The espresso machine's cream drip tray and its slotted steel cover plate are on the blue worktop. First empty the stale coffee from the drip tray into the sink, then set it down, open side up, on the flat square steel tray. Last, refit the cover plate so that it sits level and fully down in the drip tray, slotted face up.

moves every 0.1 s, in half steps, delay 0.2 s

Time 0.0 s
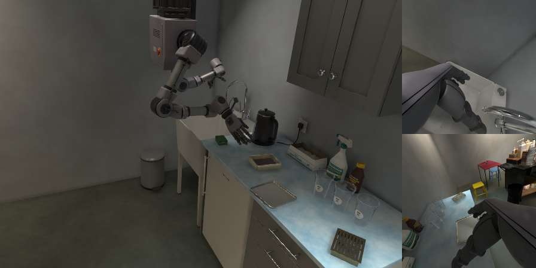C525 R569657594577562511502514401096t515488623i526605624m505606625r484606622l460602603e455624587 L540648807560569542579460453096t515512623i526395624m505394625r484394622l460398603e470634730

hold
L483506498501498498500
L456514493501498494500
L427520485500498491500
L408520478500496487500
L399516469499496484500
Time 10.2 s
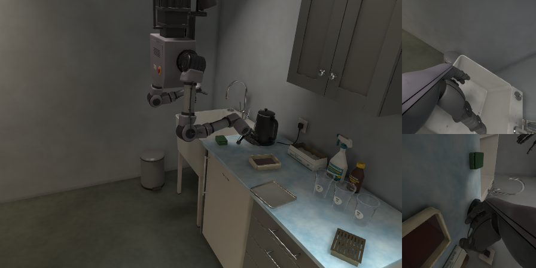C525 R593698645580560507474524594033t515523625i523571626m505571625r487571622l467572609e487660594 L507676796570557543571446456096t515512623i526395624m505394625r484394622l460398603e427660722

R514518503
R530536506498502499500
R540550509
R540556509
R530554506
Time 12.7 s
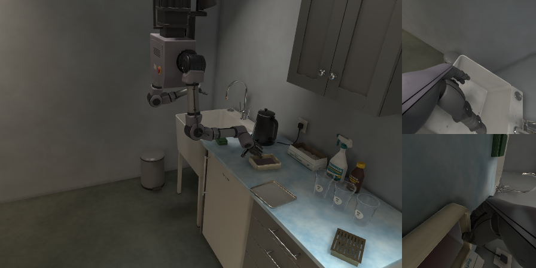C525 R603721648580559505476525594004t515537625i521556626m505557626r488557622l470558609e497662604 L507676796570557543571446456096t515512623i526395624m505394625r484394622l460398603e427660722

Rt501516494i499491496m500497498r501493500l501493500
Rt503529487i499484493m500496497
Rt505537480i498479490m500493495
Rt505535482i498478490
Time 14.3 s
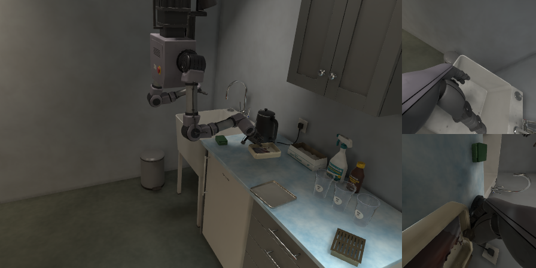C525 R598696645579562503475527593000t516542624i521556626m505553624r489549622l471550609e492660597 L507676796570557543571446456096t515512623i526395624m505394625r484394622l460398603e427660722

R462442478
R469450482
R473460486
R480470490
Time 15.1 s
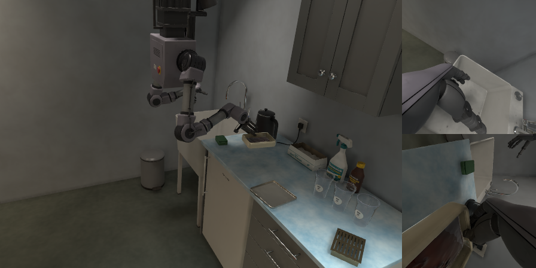C525 R586679639579561503475527593000t516542624i521556626m505553624r489549622l471550609e485655582 L506676796570557543571446456096t515512623i526395624m505394625r484394622l460398603e427660722

R500498500497500501500
hold
hold
hold
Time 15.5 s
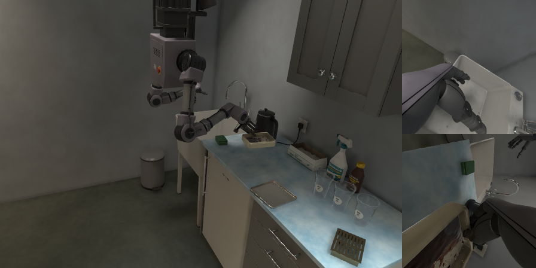C525 R586679639579562503475528593000t516542624i521556626m505553624r489549622l471550609e486655583 L507676796570557543571446456096t515512623i526395624m505394625r484394622l460398603e427660722

hold
B499503505
B498507514
Rt503532483i498475488 B497512524
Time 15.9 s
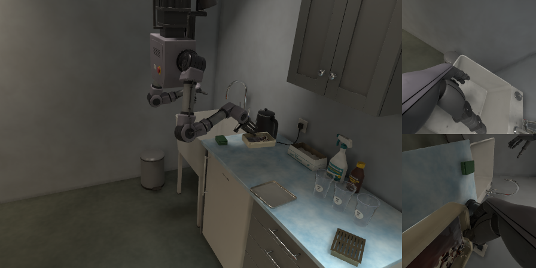C525 R586679640579562503474528592000t516542624i521556626m505553624r489549622l471550609e486655583 L506676796570557543572446456096t515512623i526395624m505394625r484394622l460398603e427660722

B495516533
B494521542
B492525550
B491529558
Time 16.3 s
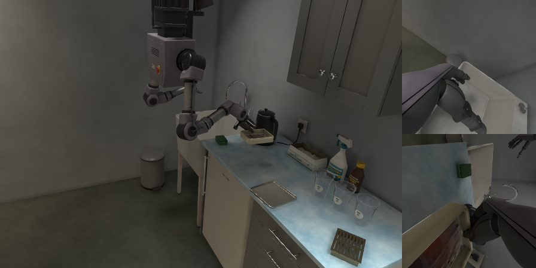C525 R584679656578562510466528590000t515542624i521556626m505553624r489549622l471550609e489656591 L489676804566557549575446463096t515512623i526395624m505394625r484394622l460398603e417660724

B490531564
B488534570
B487536575
B487539580
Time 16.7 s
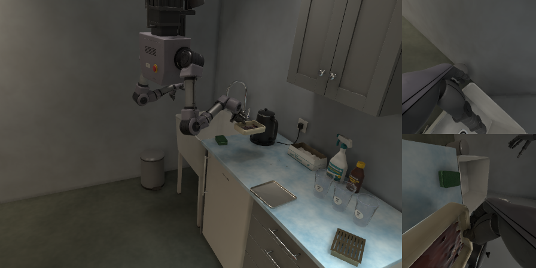C525 R573679689575562524450528582000t515542624i521556626m505553624r489549622l471550609e492656607 L453676817556557560581446477096t515512623i526395624m505394625r484394622l460398603e397660725

B487540581
B486541583
B486540582
B486540582
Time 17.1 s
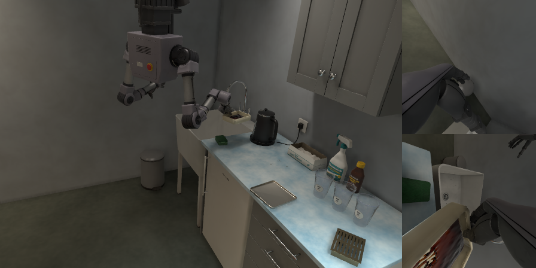C525 R547680732566562543430528566000t515542624i521556626m505553624r489549622l471550609e491656629 L397676824537557573584446499096t515512623i526395624m505394625r484394622l460398603e371660720

B486540582
B486539580
B487537576
B488534570
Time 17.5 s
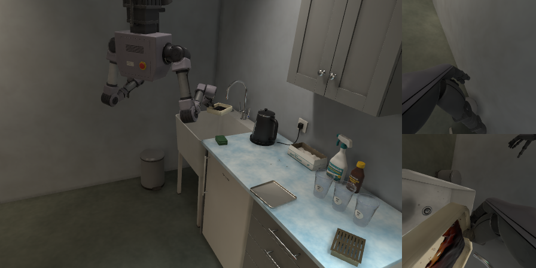C525 R520680760555562556418528550000t515542624i521556626m505553624r489549622l471550609e486656649 L354676818521557579582446517096t515512623i526395624m505394625r484394622l460398603e347660710

B490531564
B491527556
B493524549
B494520541
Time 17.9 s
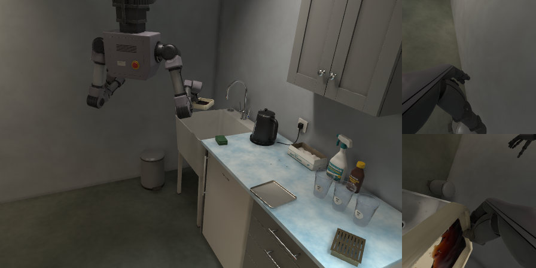C525 R491680779543562565410528533000t515542624i521556626m505553624r489549622l471550609e478656665 L317676805506557582577446532096t515512623i526395624m505394625r484394622l460398603e331660697

Rt504531484i498474487 B495516532
B497512523
B498507515
hold
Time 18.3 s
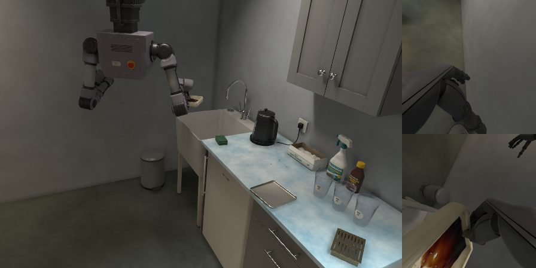C525 R473680788536562570407528523000t515542624i521556626m505553624r489549622l471550609e473656672 L297676794497557582574446541096t515512623i526395624m505394625r484394622l460398603e323660690

hold
hold
hold
R500500500
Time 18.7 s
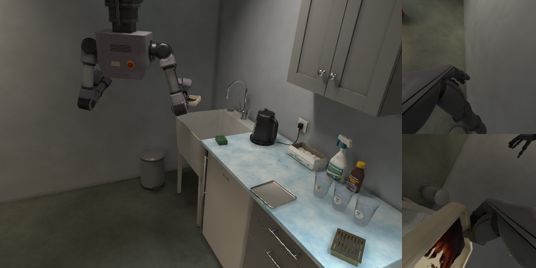C525 R473679788536562570407528523000t515542624i521556626m505553624r489549622l471550609e473656673 L297676794497557582573446541096t515512623i526395624m505394625r484394622l460398603e323660689

hold
hold
hold
R511502501500496500500
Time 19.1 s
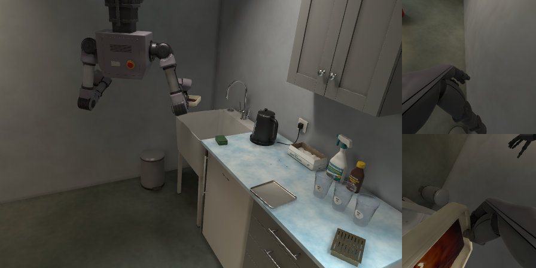C525 R473680788536562570407528523000t515542624i521556626m505553624r489549622l471550609e473655673 L297676794497557582573446541096t515512623i526395624m505394625r484394622l460398603e323660689

R524506501500492500500
R545512500498488499500
R556516499498484499500
R576524501500476500500
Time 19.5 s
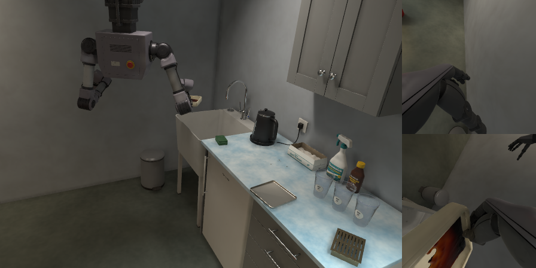C525 R477681788532562571406528518000t515542624i521556626m505553624r489549622l471550609e484651672 L297676794497557582573446541096t515512623i526395624m505394625r484394622l460398603e322660689

R591528502499472502500
R603530501497470501500
R606528503497470501500
R605530502497470501500
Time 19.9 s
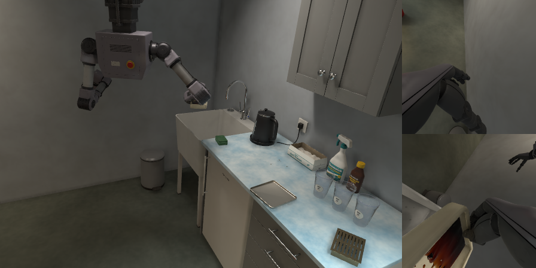C525 R494687789517563575404527500000t515542624i521556626m505553624r489549622l471550609e512630676 L297676794497557582573446541096t515512623i526395624m505394625r484394622l460398603e322660689

R599528503497470501500
R584524502499472502500
R565520504499478502500
R548516502498484499500
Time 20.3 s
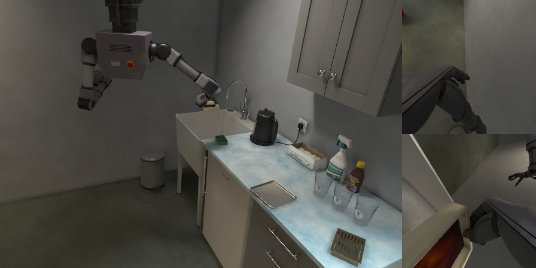C525 R516693790499564577406525477000t515541624i521556626m505553624r489549622l471550609e518625687 L297676794497557582573446541096t515512623i526395624m505394625r484394622l460398603e322660689

R531510500498490499500
R518504500
Rt505534481i498477490
R500500500501500498500
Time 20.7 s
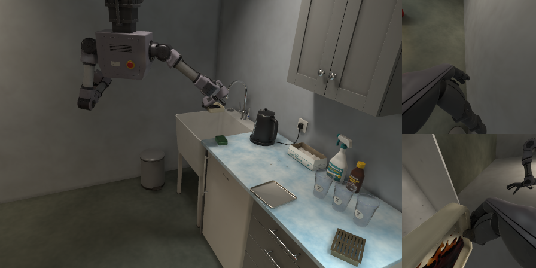C525 R522695790494565576408525471000t515541624i521556626m505553624r489549622l471550609e516628694 L297676794497557582573446541096t515512623i526395624m505394625r484394622l460398603e323660689

hold
hold
hold
R500502500496500494500
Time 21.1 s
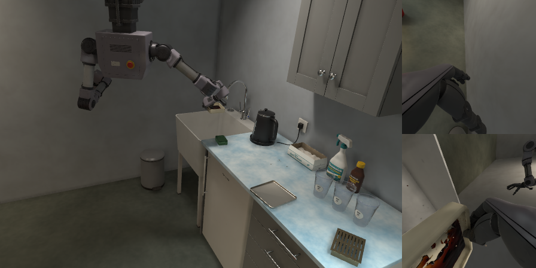C525 R522695790494565576408525471000t515542624i521556627m505553625r489549622l471550609e516628694 L297676794497557582573446541096t515512623i526395624m505394625r484394622l460398603e323660689

R500504500495500488500
R499506502490500484500
R499506502489500481500
R498506504489500478500
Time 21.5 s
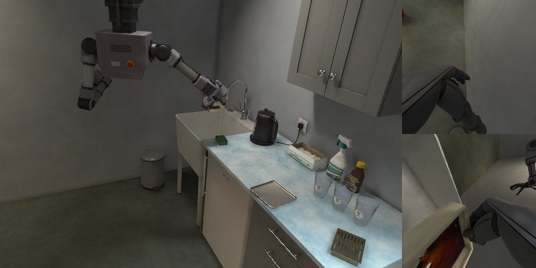C525 R522697790498568573409530470000t515542624i521556627m505553624r489549622l471550609e515629693 L297676794496557582573446541096t515512623i526395624m505394625r484394622l460398603e323660689

R497508501487500478500
R497506501487502478500
R496506503489502478500
R496508503489500478500
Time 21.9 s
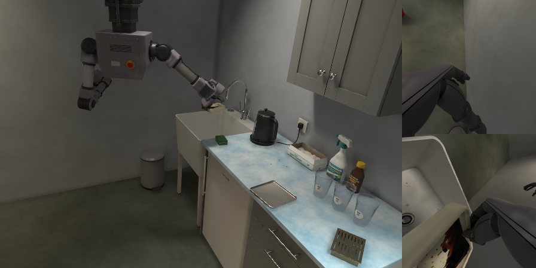C525 R522699790511574566416542467000t515542624i521556627m505554625r489549622l471550609e512633694 L297676794496557582573446541096t515512623i526395624m505394625r484394622l460398603e323660689

R495508504489500478500
R495508504489500478500
R494506504489500478500
R494506504488500480500
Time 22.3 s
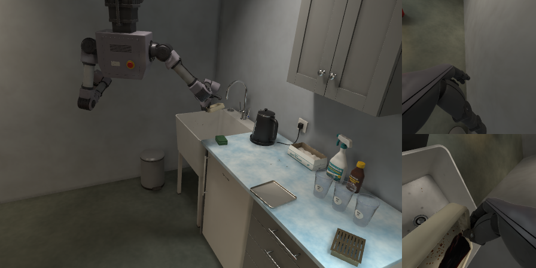C525 R521701790522577559423551462000t515542624i521556627m505554625r489549622l471550609e505639697 L297676794496557582573446541096t515512623i526395624m505394625r484394622l460398603e323660689

R494508504487500478500
R494510504487500478500
R493512505487500478500
R493512505489500478500
